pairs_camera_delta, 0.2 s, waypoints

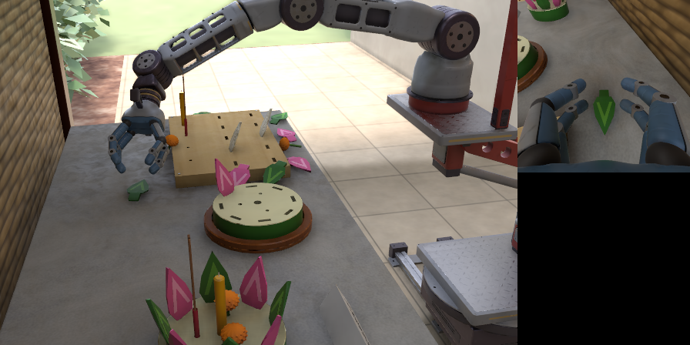R -264 -20 1205, -6 87 -49, -100 -2 8, 50, tips 18 -33 147, 18 33 147, -18 33 146, -18 -33 147. Base. Camera 1379, -2 -90 -43

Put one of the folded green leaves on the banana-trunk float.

position x=+0 y=-1 z=+4 rotation rx=-0.5 ry=-1.3 rz=-0.3 thumb thumb_x=+0 thumb_y=+1 thumb_z=+0 index index_x=+0 index_y=+0 index_z=-1 middle middle_x=+0 middle_y=+0 middle_z=+0 ring ring_x=+0 ring_y=+0 ring_z=+0 | base forward=+0 left=+0 turn_left=+0.0
